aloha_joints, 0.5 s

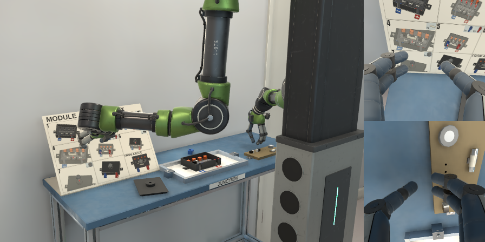R joints 32 9 74 24 -53 139, 514 -448 909, -6 1 -100, -100 0 6, 20, tips 0 -19 145, 12 18 146, -12 18 146. L joints 47 -5 98 64 -96 25, 507 397 1059, 81 -2 -58, -3 -100 0, 50, tips 0 34 146, 12 -33 146, -12 -33 147. Torso joints 845. Base. Camera -658 882 1434, 78 -58 -24, -60 -80 0
[0.827, -0.085, 1.706, 1.119, -1.669, 0.434, 0.39, 0.000, 0.034, 0.146, 0.012, -0.033, 0.146, -0.012, -0.033, 0.147, 0.550, 0.151, 1.297, 0.414, -0.919, 2.426, 0.16, 0.000, -0.019, 0.145, 0.012, 0.018, 0.146, -0.012, 0.018, 0.146, 0.845, 0.000, 0.000, 0.000]

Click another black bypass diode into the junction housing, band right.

[0.803, -0.074, 1.692, 1.112, -1.648, 0.444, 0.40, 0.000, 0.035, 0.146, 0.012, -0.032, 0.147, -0.012, -0.032, 0.147, 0.546, 0.179, 1.245, 0.414, -0.901, 2.423, 0.16, 0.000, -0.019, 0.145, 0.012, 0.019, 0.146, -0.012, 0.018, 0.146, 0.845, -0.045, 0.021, -0.001]
